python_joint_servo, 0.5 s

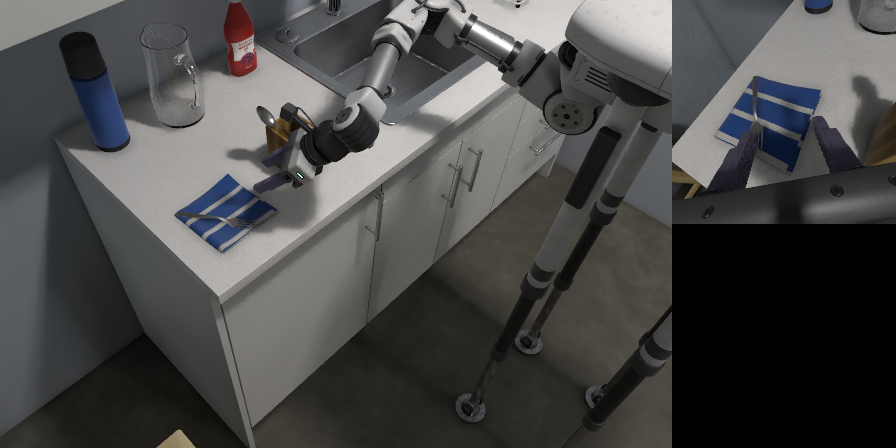R joints -12 109 -94 106 -124 77 -91, 581 541 98, 63 45 -63, 60 -80 2, 61. Torso joints 601. Camera -77 1026 909, 44 -47 -77, -71 -71 2
arm.servo_j([-0.206, 1.902, -1.644, 1.853, -2.169, 1.338, -1.580])
arm.gripper.move(0.061)
torso.move(0.601)

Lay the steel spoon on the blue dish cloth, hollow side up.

arm.servo_j([0.160, 1.877, -1.592, 2.182, -2.528, 1.309, -1.547])
torso.move(0.603)
